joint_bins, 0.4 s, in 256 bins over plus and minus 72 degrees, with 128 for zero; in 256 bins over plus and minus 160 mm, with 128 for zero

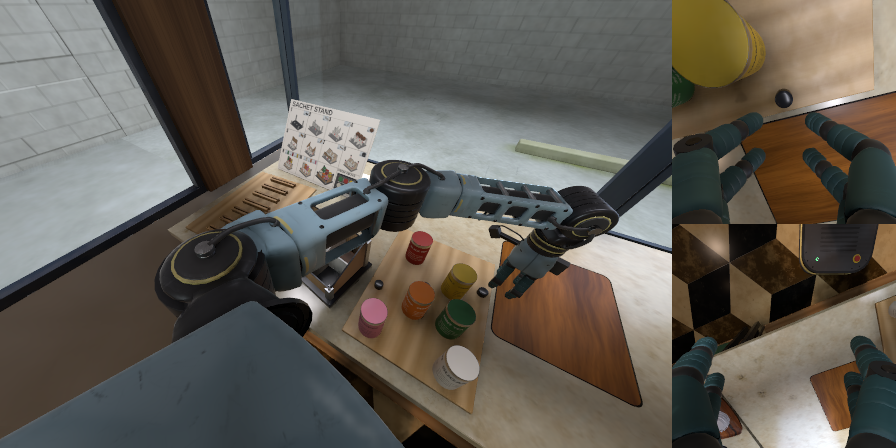R joints 10 122 16 117 -50 97 121, 342 -330 333, 0 0 -100, 0 100 0, 112, tips 19 -66 131, 19 66 131, -19 66 131, -19 -66 131. L joints 87 9 -92 53 -91 86 51, 584 63 94, 0 1 -100, 99 13 0, 35, tips 19 26 131, 19 -26 131, -19 -25 131, -19 26 131. Torso joints 621. Base. Head 55 45. Camera 100 65 564, 40 58 -71, 82 -57 0

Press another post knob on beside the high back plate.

128 128 128 128 128 128 128 255 128 128 128 128 128 128 128 128 128 128 128 128 119 125 125 122 125 119 126 81 128 128 128 128 128 128 128 128 128 128 128 128 128 128 128 128 128 128
